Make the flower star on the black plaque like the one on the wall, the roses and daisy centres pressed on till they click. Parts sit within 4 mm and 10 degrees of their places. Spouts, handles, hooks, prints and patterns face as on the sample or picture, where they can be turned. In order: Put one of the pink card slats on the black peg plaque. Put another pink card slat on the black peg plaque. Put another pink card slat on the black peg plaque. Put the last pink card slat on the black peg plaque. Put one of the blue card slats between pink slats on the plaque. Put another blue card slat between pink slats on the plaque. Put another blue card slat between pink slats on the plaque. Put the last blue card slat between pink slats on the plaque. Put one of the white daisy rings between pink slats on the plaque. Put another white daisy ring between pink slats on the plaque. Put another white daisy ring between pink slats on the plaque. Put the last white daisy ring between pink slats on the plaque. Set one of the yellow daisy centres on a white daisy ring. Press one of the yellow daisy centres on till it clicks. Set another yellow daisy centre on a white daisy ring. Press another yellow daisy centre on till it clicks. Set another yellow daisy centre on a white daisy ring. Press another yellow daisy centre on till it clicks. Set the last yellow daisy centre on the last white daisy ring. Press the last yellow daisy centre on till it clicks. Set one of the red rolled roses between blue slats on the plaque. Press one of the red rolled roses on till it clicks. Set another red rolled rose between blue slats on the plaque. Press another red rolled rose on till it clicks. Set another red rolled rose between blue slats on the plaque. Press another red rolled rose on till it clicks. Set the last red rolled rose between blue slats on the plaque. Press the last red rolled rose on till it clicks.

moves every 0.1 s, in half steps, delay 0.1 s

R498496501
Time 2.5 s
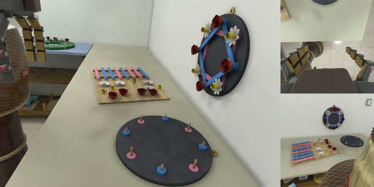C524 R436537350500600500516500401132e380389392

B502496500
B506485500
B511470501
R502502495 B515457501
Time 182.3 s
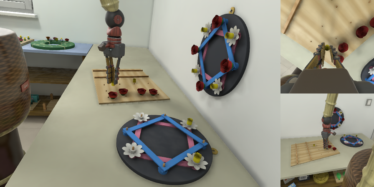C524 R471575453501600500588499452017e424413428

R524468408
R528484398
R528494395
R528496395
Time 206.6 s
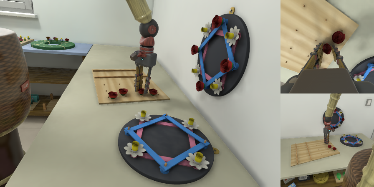C524 R507585450500600500578500437032e444434426

hold
R497488499
R498476496
R502452495
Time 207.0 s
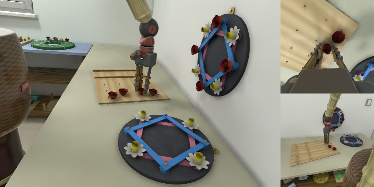C524 R507583450500600500578500437031e443433426

R504436487
R517434464
R531448439
R545466418
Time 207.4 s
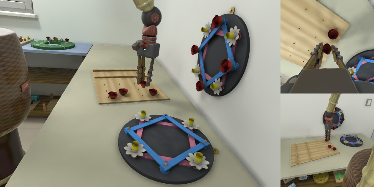C524 R511571443500600500578500437031e441425421

R550484406
R551494403
R551496403
R549496404
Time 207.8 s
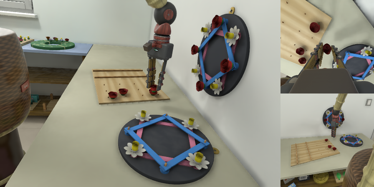C524 R523569423500600501578501437031e446428409

R548496403
R551496403
R551498403
R551498403
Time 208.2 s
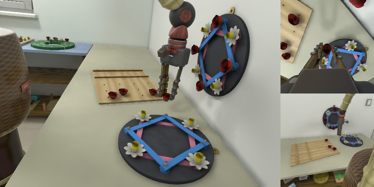C524 R534569403499600501578501437031e451434398

R551496403
R549496404
R547496405
R549496404
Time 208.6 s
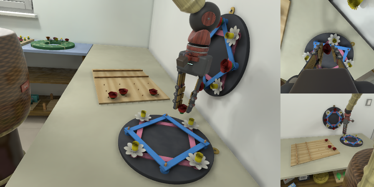C524 R545569382500600501578501437031e456443387

R549498409
R543502419
R535506432
R521506458
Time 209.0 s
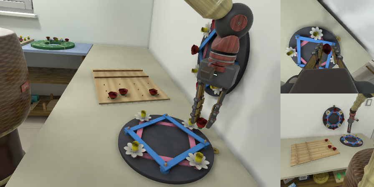C524 R555570366499600501578501437031e460453379

R509506482
R500502496
hold
hold
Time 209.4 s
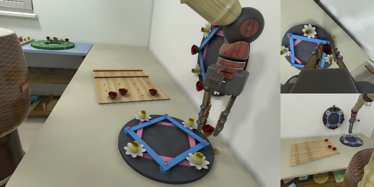C524 R557572362500600501578500437031e461460376

hold
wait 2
R496496505
hold
R496496505
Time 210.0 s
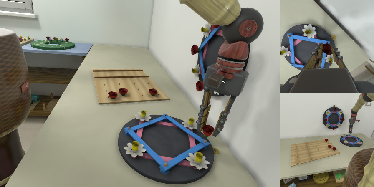C524 R557572362500600500578500437031e461460376

hold
hold
R496494502
hold
hold
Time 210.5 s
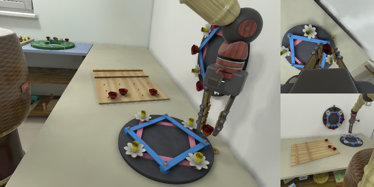C524 R557572362500600500578500437031e461460376

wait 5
R500506504
R505516509498500501500
R502528508
R500528504
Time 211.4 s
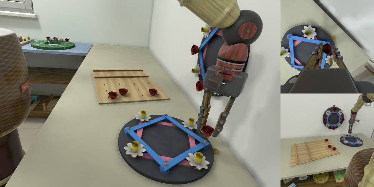C524 R558575363499600500578501437031e462465377

R496520502
R496508500
hold
hold
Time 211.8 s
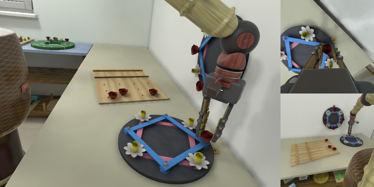C524 R558579363500600500578500437034e462467377

hold
hold
R496494502500500500511
hold
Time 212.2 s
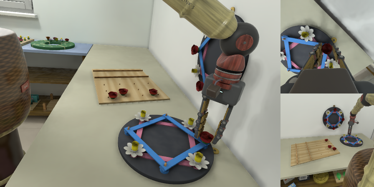C524 R558579363499600500578500437039e462467377

hold
hold
R495496503
R495496503
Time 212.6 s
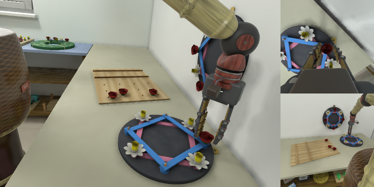C524 R558579363499600500578500437049e462467377

R495494503
R496482500
R496472500499500498475
R496470500
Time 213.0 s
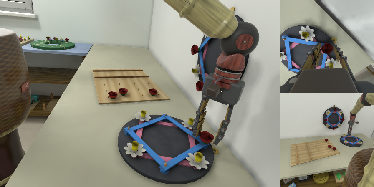C524 R558577363500600500578500437049e462465377

R494476501
hold
hold
hold
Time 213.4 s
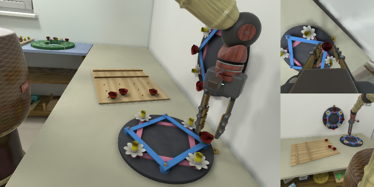C524 R558574363500600500578500437033e462463377

R496494502500500500488
hold
hold
hold
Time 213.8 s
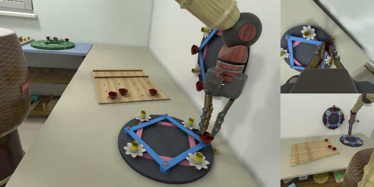C524 R558574363500600500578500437016e462463377

R496498502
R496504502
R496512502
R496518502
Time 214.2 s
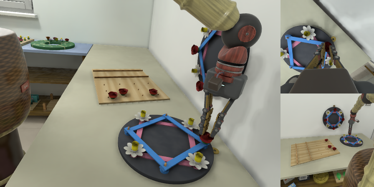C524 R558576363500600500578500437016e462464377

R496522502
R494528501
R492532502
R492534502
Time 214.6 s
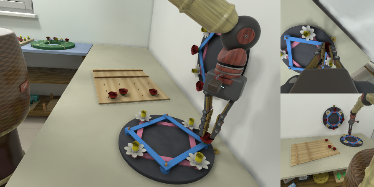C524 R559576363501600500578499437016e462467377

hold
hold
hold
hold
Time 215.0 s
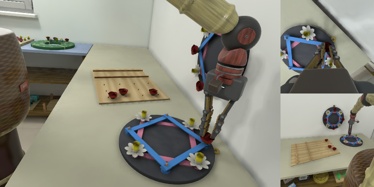C524 R559576363501600500578499437017e463468377

R490522503
R488510504
R485488515
R478468532500500500538
R469460561
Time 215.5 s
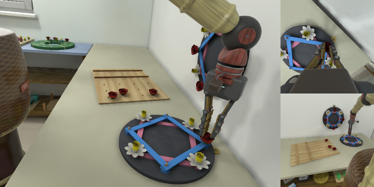C524 R558575364499600500578500437016e461461378

R460462587
R454482601
R457492604
R459498603
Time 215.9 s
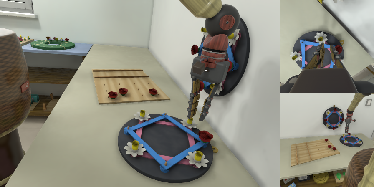C524 R550570383501600499578499437029e458446389

R459498603
R456498602
R456494602
R456494602
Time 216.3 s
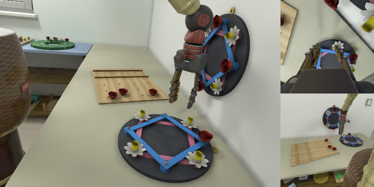C524 R542570402500600499578499437054e455440398

R457496604
R456498602
R456498602
R456502602503500501500
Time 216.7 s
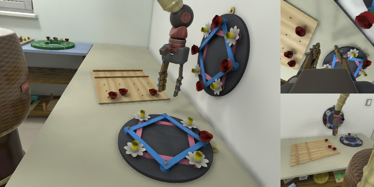C524 R532570426500600499578499437054e450435413

R459506598
R462518587
R467528571
R478526545
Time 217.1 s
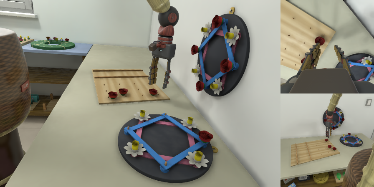C524 R524573447500600499578499437054e447436424

R489514522
hold
hold
hold
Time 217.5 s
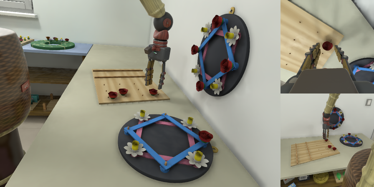C524 R522577452500600500578500437054e447437426

hold
hold
hold
hold
R500496496
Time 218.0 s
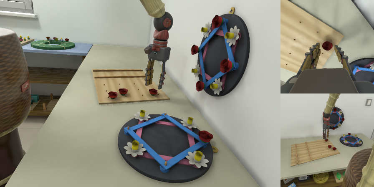C524 R522577452500600500578500437054e447437426

hold
hold
R498498496
hold
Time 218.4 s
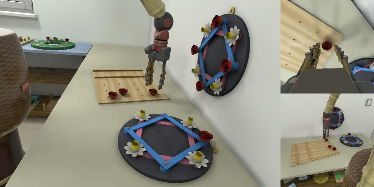C524 R522577451500600500578500437054e447437425

R499500498
R499508498
R499520498
R497532499
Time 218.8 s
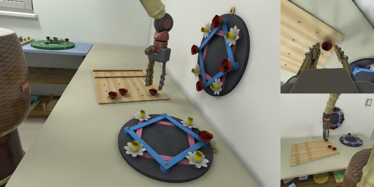C524 R522579451500600500578500437054e448438425

R497532499500500500475
R497520499
R499506498
hold
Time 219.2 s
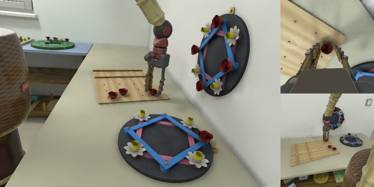C524 R522585451500600500578500437053e449443426

hold
hold
hold
hold
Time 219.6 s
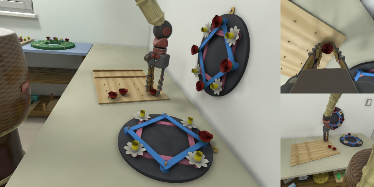C524 R522585451500600500578500437038e449443426

hold
hold
R496498497
hold
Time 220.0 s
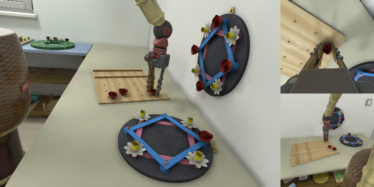C524 R522585451500600500578500437031e449443426

hold
R498490496
R499478494
R501454479
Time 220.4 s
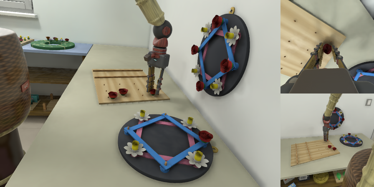C524 R522583451500600500578500437030e449442426

R498436458
R499430428
R498438406
R499458394
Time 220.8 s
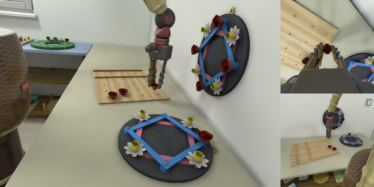C524 R522570438500600500578500437030e446430417

R501476394
R498492393
R499496394
R498496393
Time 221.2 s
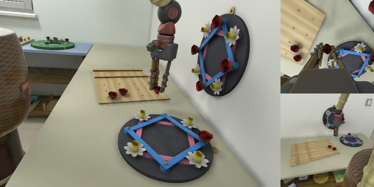C524 R523568418500600500578500437030e446427408

R500494392
R498496393
R498498393
R499496394
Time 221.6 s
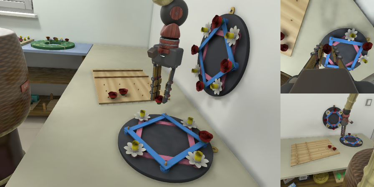C524 R523568395500600500578500437030e446426396

R499496394
R499496394
R499496394
R498496397
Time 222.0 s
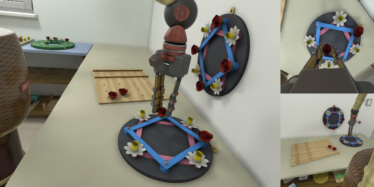C524 R523568369500600501578501437030e446428380

R498498397
R498498397
R497498400
R498506411
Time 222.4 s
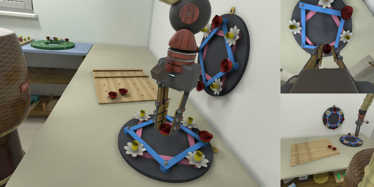C524 R524568347500600501578501437030e445431368

R496516428
R497518456
R499510480
R498502496
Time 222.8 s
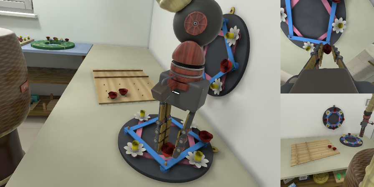C524 R524572336500600501578501437030e446436362

hold
hold
R498496501
hold
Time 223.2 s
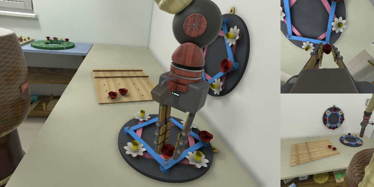C524 R524572336500600500578500437030e446436362

hold
R497496504
R497496506
hold
hold
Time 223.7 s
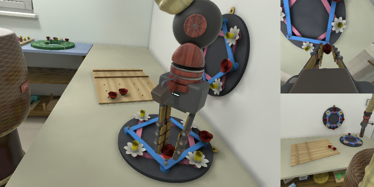C524 R524572336500600500578500437030e446436362

hold
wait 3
R500504504
R501514506
R498524505
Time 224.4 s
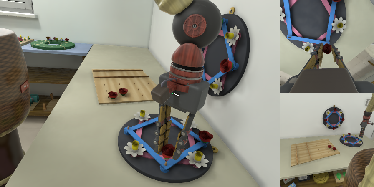C524 R524573337500600500578500437030e447437362

R497528504
R496522502
R498508501
R498504501
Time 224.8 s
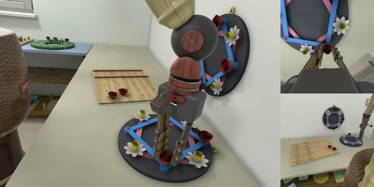C524 R524578337500600500578500437032e448440362

hold
R498496501
Re508500498
hold
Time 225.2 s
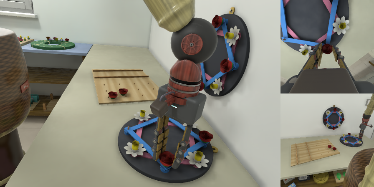C524 R524579337500600500578500437038e448440362

hold
R496496502500500500509
hold
hold
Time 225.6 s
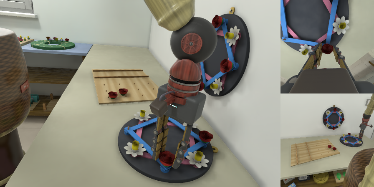C524 R524579337500600500578500437040e448440362

hold
hold
hold
hold
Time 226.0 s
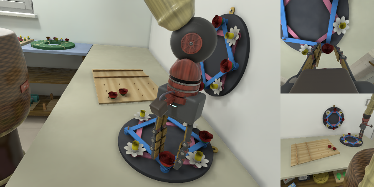C524 R524579337500600500578500437048e448440362

R498484501
R498472501500500500476
R498468501
R496476502
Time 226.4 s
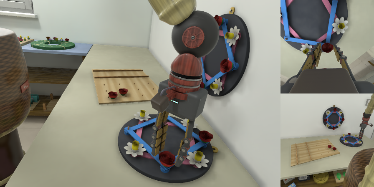C524 R524575337500600500578500437047e447437362

R498486501
hold
R498496501500500500481
hold
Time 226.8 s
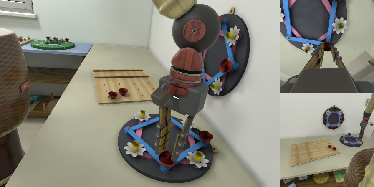C524 R524574337500600500578500437017e447437362

hold
R496496502
R496498502
R496504502
R498512501
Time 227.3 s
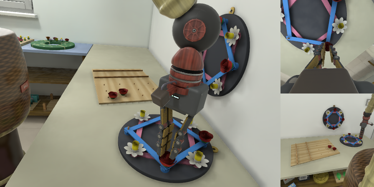C524 R524574337500600500578500437016e447437362

R498520501
R496522502
R495528503
R495532503500500500500
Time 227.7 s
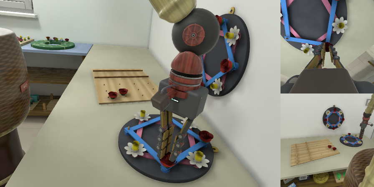C524 R524576337500600500578500437016e448439362

R495534503
hold
hold
hold
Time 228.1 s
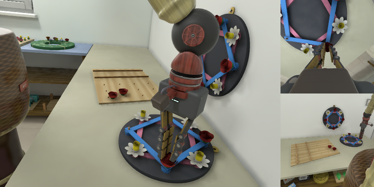C524 R525576337501600500578499437016e448440362

hold
R491522505
R489510506
R485488515
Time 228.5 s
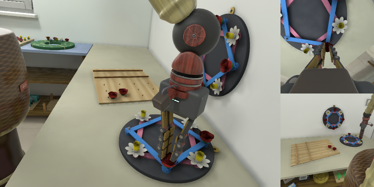C524 R525576337500600500578500437015e448439362

R477468530500500500539
R464460557
R452464581
R446482596
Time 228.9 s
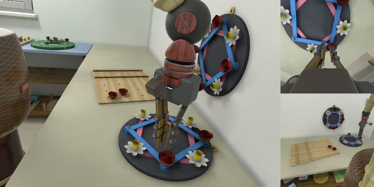C524 R518570347501600500578499437016e444428368

R447494598
R447500598
R450498598
R448496599
